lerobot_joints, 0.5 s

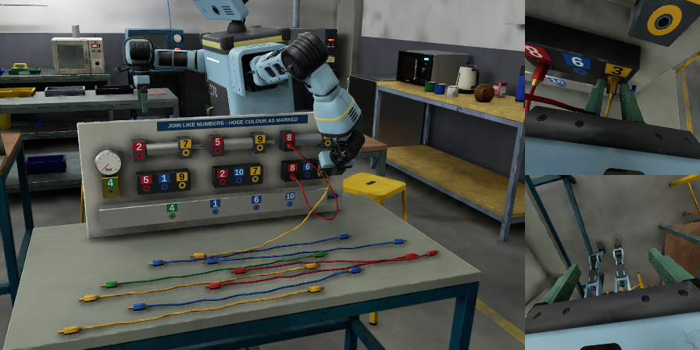R joints 97 35 -79 121 -85 100 -94, 346 -120 327, 0 0 -100, 0 -100 0, 110. L joints 0 109 -118 117 18 46 -46, -175 393 172, -3 -76 -65, -100 3 1, 26. Torso joints 517. Base. Camera 573 1836 671, -33 -90 -30, -94 34 1
{"right_j1.pos": 96.8, "right_j2.pos": 35.1, "right_j3.pos": -78.6, "right_j4.pos": 120.5, "right_j5.pos": -84.9, "right_j6.pos": 99.7, "right_j7.pos": -94.3, "right_grip.pos": 100, "left_j1.pos": 0.2, "left_j2.pos": 109.3, "left_j3.pos": -118.4, "left_j4.pos": 117.4, "left_j5.pos": 17.8, "left_j6.pos": 46.4, "left_j7.pos": -45.7, "left_grip.pos": 23, "t1.pos": 517.0, "forward.pos": 0.0, "left.pos": 0.0, "turn_left.pos": 0.0}

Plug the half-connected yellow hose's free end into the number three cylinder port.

{"right_j1.pos": 96.8, "right_j2.pos": 35.0, "right_j3.pos": -78.6, "right_j4.pos": 120.5, "right_j5.pos": -84.8, "right_j6.pos": 99.8, "right_j7.pos": -94.2, "right_grip.pos": 100, "left_j1.pos": -1.2, "left_j2.pos": 111.9, "left_j3.pos": -118.3, "left_j4.pos": 109.9, "left_j5.pos": 17.0, "left_j6.pos": 57.7, "left_j7.pos": -42.4, "left_grip.pos": 23, "t1.pos": 517.0, "forward.pos": 0.0, "left.pos": -0.2, "turn_left.pos": 0.0}
